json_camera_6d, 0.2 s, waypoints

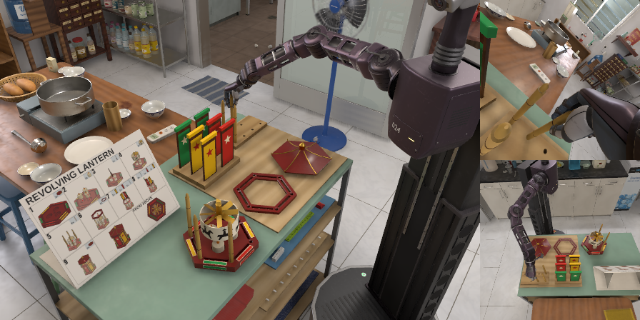R -31 -221 1731, 1 79 62, -80 -37 48, 6, tips 12 30 105, 20 50 106, 5 48 105, -8 33 54, -18 33 49. Base. Camera 1049, 0 -78 -62
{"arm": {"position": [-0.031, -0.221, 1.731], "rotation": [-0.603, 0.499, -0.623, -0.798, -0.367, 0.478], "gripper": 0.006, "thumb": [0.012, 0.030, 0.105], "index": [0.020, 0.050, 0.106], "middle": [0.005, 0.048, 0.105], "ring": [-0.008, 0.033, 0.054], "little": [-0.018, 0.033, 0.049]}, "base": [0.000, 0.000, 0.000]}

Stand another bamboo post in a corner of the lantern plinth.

{"arm": {"position": [-0.032, -0.242, 1.712], "rotation": [-0.595, 0.505, -0.625, -0.804, -0.364, 0.471], "gripper": 0.000, "thumb": [0.013, 0.035, 0.104], "index": [0.019, 0.046, 0.105], "middle": [0.005, 0.046, 0.105], "ring": [-0.008, 0.035, 0.052], "little": [-0.018, 0.033, 0.047]}, "base": [0.000, 0.000, 0.000]}
